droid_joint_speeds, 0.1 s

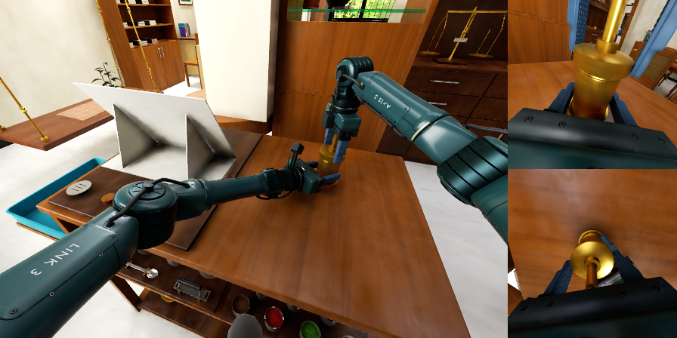R joints 84 24 -63 52 -110 105 112, 614 -243 120, 0 0 -100, -100 -2 0, 73. L joints 74 -10 -105 42 -135 -13 40, 614 -243 50, 45 -88 -18, -89 -45 -1, 62. Torso joints 300. Base. Camera 116 -3 441, 79 -3 -61, -3 -100 0

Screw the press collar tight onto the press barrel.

[-0.06, -0.01, 0.14, 0.03, -0.10, 0.05, 1.97, 0.43, 0.00, 0.00, 0.00, 0.00, 0.00, 0.00, 0.00, 0.53, 0.000, 0.000, 0.000, 0.00]
